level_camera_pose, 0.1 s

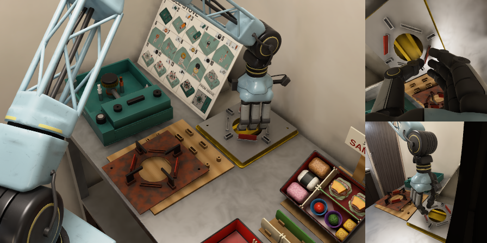R 206 871 948, 0 100 -5, 10 -5 -99, 7, tips 0 -17 176, 30 14 178, 0 14 178, -30 14 178. Camera 969, 0 68 74, 100 -1 0
R552718487500600495510495401007t500500500i500500500m500500500r500500500

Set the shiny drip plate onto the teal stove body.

R552717488501600496539496408008
